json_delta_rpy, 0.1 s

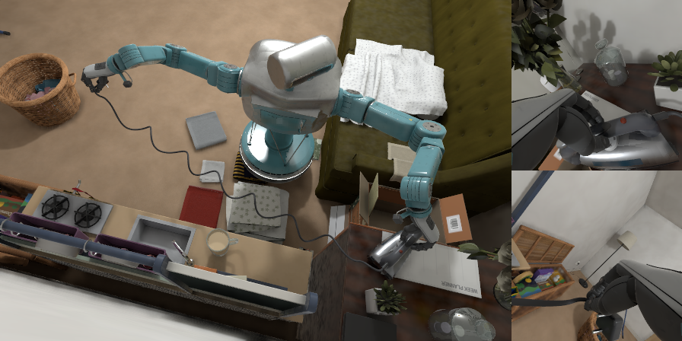R 367 -729 885, 14 -40 -90, 31 -85 43, 2, tips 16 35 126, 22 51 126, 4 54 124. L 678 485 878, 18 -7 -98, -36 -93 0, 24, tips 12 -25 124, 21 -61 125, 5 -66 126. Camera 1023 14 1798, -46 -6 -89, -23 97 5

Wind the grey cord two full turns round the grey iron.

{"right": {"position": {"x": 32.4, "y": 36.8, "z": -2.5}, "rotation": {"roll": 1.7, "pitch": 0.4, "yaw": 5.3}, "grip": 0.00}, "left": {"position": {"x": -0.4, "y": -0.3, "z": 0.1}, "rotation": {"roll": 0.0, "pitch": -0.8, "yaw": 5.4}, "grip": 0.09}}
